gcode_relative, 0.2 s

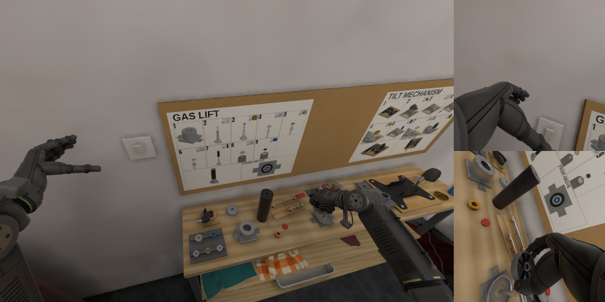R 464 -473 117, 16 -27 -95, 87 50 0, 47, tips 12 8 104, 21 68 105, 6 68 105, -8 33 49, -18 33 44. L 502 234 475, 71 -60 -36, -70 -59 -41, 81, tips 13 10 103, 18 -89 104, 3 -89 105, -11 -90 102, -24 -88 86. Base. Camera 137 -19 717, 77 -17 -61, -21 -98 0

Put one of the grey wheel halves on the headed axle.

T1 G91 G1 X3.7 Y-30.7 Z1.5 A0.0 B0.0 C0.0 S32.3
T1 M100 (little) -0.4 1.1 -0.6
T2 G91 G1 X0.3 Y-0.4 Z0.0
